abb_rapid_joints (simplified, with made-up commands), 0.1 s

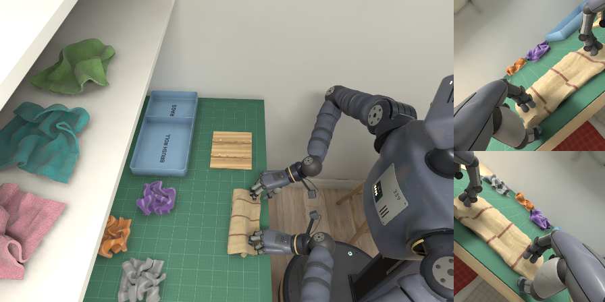R joints 17 61 -68 132 -26 -56 84, 415 -176 804, 40 9 -91, 89 18 41, 31, tips 15 24 124, 23 70 125, 6 71 125, -10 40 66, -21 39 59. L joints 58 26 -112 123 -15 -89 102, 419 7 804, 40 -8 -91, -89 19 -41, 31, tips 15 -24 124, 24 -70 126, 6 -70 125, -10 -41 66, -21 -39 60. Torso joints 679. Base. Camera 513 447 1840, 3 -63 -78, -100 -4 0
T_ROB_R: MoveAbsJ [16.8,60.9,-67.6,131.9,-25.8,-56.3,83.6], v10, fine, tool0;
T_ROB_R: g_MoveTo 31.5;
T_ROB_R: Set_thumb [14.9,23.8,124.1];
T_ROB_R: Set_index [23.4,70.0,125.4];
T_ROB_R: Set_middle [6.3,70.6,125.0];
T_ROB_R: Set_ring [-9.8,39.8,66.0];
T_ROB_R: Set_little [-21.3,38.9,59.4];
T_ROB_L: MoveAbsJ [58.5,25.5,-112.0,122.5,-14.6,-89.3,102.4], v10, fine, tool0;
T_ROB_L: g_MoveTo 31.0;
T_ROB_L: Set_thumb [14.6,-24.3,124.3];
T_ROB_L: Set_index [23.6,-70.2,125.6];
T_ROB_L: Set_middle [6.3,-70.3,125.5];
T_ROB_L: Set_ring [-9.7,-40.6,66.3];
T_ROB_L: Set_little [-21.4,-39.2,59.5];
Set_torso [678.5];
Set_base [0.0,0.0,0.0];

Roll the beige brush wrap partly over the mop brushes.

T_ROB_R: MoveAbsJ [16.8,60.8,-67.6,131.6,-25.7,-56.1,83.6], v20, fine, tool0;
T_ROB_R: g_MoveTo 31.7;
T_ROB_R: Set_thumb [15.1,24.1,124.2];
T_ROB_R: Set_index [23.3,70.1,125.4];
T_ROB_R: Set_middle [6.3,69.9,125.0];
T_ROB_R: Set_ring [-9.9,39.8,66.1];
T_ROB_R: Set_little [-21.4,39.1,59.0];
T_ROB_L: MoveAbsJ [58.4,25.5,-112.0,122.3,-14.6,-89.1,102.4], v20, fine, tool0;
T_ROB_L: g_MoveTo 32.6;
T_ROB_L: Set_thumb [15.2,-23.1,124.3];
T_ROB_L: Set_index [23.6,-69.5,125.5];
T_ROB_L: Set_middle [6.3,-69.6,125.5];
T_ROB_L: Set_ring [-9.7,-40.7,66.5];
T_ROB_L: Set_little [-21.2,-39.2,59.5];
